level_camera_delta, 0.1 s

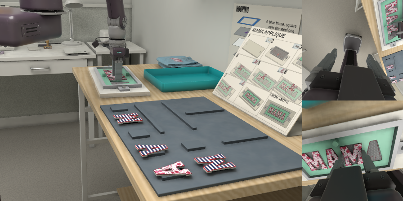R -130 348 1353, 0 100 0, 27 0 -96, 55. L -436 58 1332, 0 100 0, 95 0 -31, 94. Base. Camera 386, 1 32 95, 100 -3 0

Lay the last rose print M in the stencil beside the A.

R500500500500500500515 L500500500500500500500 B500500500
